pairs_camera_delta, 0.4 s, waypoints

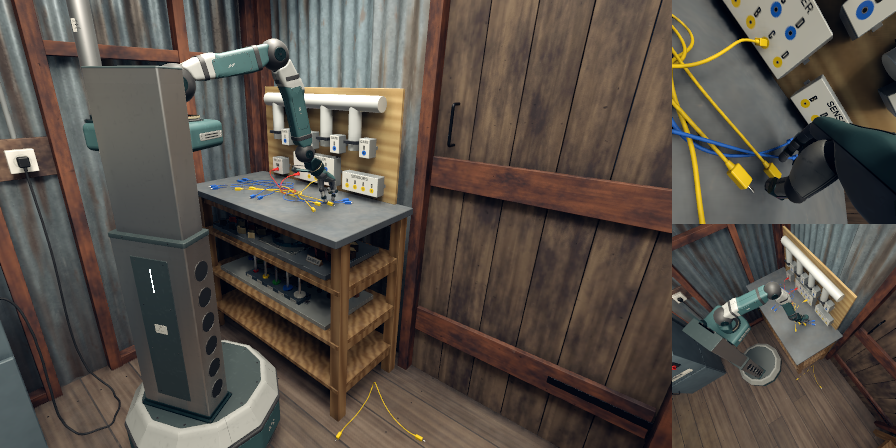R -28 -106 1539, 14 96 22, 66 -26 71, 16, tips 15 25 125, 15 69 125, 6 43 74. Base. Camera 1325, 1 -93 -35

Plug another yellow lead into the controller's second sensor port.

position x=+0 y=+11 z=+4 rotation rx=+0.1 ry=+0.0 rz=+0.0 grip=+1 thumb thumb_x=+0 thumb_y=+0 thumb_z=+0 index index_x=+0 index_y=-1 index_z=+0 middle middle_x=+0 middle_y=+0 middle_z=-1 | base forward=+0 left=+0 turn_left=+0.0
